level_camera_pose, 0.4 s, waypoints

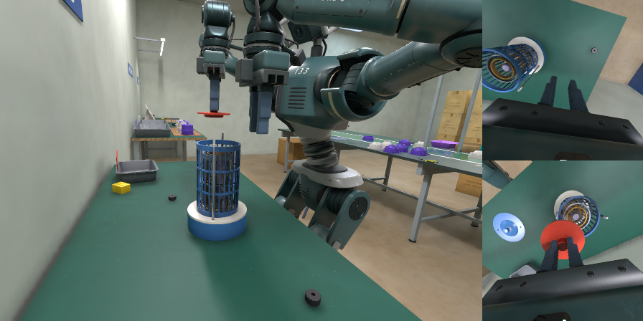R -69 6 613, -1 100 -1, 4 -1 -100, 18. L 34 39 434, 0 100 -1, 34 -1 -94, 24. Base. Camera 320, 1 24 97, 100 -4 0
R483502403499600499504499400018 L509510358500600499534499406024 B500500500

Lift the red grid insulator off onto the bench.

R474506425500600500524500403000 L495513380499600500534500406024 B499500500
